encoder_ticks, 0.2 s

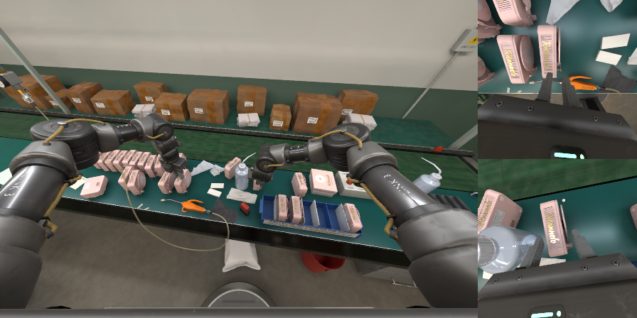R joints 82 8 -120 79 -50 -34 -15, 639 -102 93, 54 -4 -84, -8 -100 0, 56. L joints 86 27 -108 67 -69 4 110, 611 288 135, 1 0 -100, -38 -93 0, 20. Torso joints 800. Base. Head 0 46. Camera 131 0 747, 70 0 -72, 0 -100 0
2984,2136,681,2950,1479,1662,1882,56,3023,2351,814,2815,1259,2092,3300,20,800,0,0,2048,2047,2569

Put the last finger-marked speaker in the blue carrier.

2976,2132,676,2928,1497,1668,1864,56,3023,2351,814,2815,1259,2092,3300,20,800,0,0,2048,2047,2569
